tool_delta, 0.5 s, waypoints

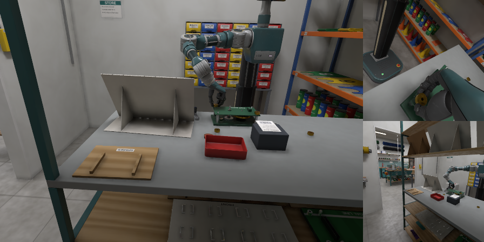R 197 372 1127, -1 100 0, 94 1 35, 20, tips 17 29 124, 24 63 125, 6 65 125, -10 43 56, -22 41 51. Base. Camera 455, 1 39 92, 100 -2 0

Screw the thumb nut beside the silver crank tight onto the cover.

R499498500500499616485t498510497i499494498m500493497r500499501l501500501 B500500501
